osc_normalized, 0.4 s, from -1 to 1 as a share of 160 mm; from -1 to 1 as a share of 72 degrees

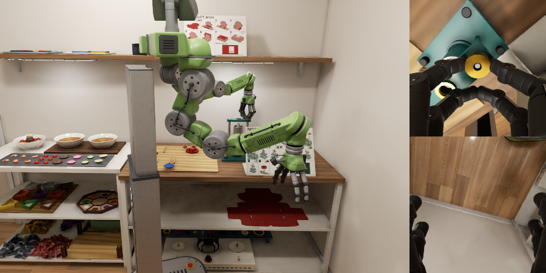R 378 -423 1014, 0 0 -100, 0 100 0, 126, tips 18 -74 147, 18 74 147, -18 74 147, -18 -74 147. L 627 443 1074, 0 0 -100, 46 -89 0, 21, tips 18 18 146, 18 -19 146, -18 -5 141, -18 5 141. Base. Camera -233 -1230 1522, 31 90 -30, 95 -32 1

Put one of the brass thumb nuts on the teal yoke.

[0.001, 0.002, 0.000, 0.000, 0.000, 0.000, -1.00, 0.000, 0.000, 0.000, 0.000, 0.000, 0.000, 0.000, 0.000, 0.000, 0.000, 0.000, 0.000, -0.010, 0.054, -0.001, 0.001, 0.002, -0.420, 0.90, 0.000, 0.000, 0.000, 0.000, 0.000, 0.000, 0.000, 0.000, 0.000, 0.000, 0.000, 0.000, 0.000, 0.000, 0.000]
